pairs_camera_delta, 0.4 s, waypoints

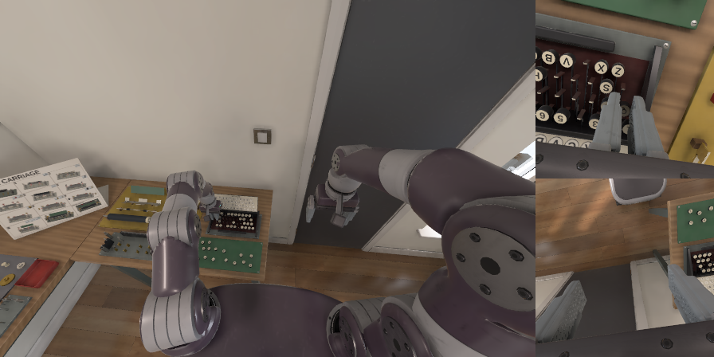R 172 115 553, 0 67 74, -100 -7 6, 94. L -277 201 996, 1 67 74, -100 -6 6, 14. Base. Camera 929, 0 -67 -74

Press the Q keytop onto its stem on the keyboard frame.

R: position x=+0 y=+0 z=+0 | L: position x=+0 y=+0 z=+0 rotation rx=-0.1 ry=+0.0 rz=+0.0 grip=+15 | base forward=+0 left=+0 turn_left=+0.0
